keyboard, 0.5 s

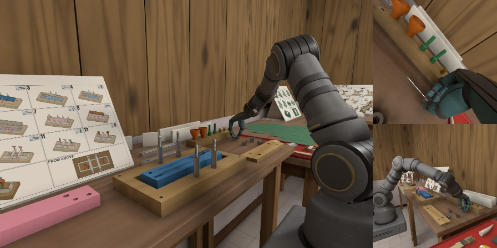R 209 218 888, -1 100 7, -74 -5 67, 6, tips 13 31 104, 20 49 105, 5 49 105. Base. Camera 238, 0 18 98, 100 1 0

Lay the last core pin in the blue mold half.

> a20 r83 s35 k1 q23 l2 x6
